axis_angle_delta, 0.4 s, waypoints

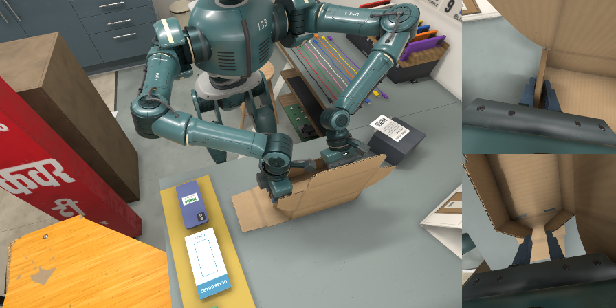R 523 -80 71, 1 0 -100, 100 -6 1, 29. L 555 163 30, 59 8 -80, -8 -98 -16, 17. Base. Camera 801 -260 724, -57 15 -81, 34 94 -7

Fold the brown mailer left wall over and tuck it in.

right position: -0.1 -0.1 -0.6; rotation: -0.11 0.99 -0.01 1.0; gripper: 3.0
left position: 0.0 -0.4 -1.9; rotation: 0.87 0.15 0.46 0.9; gripper: 1.7
base: 0.0 0.0 0.0
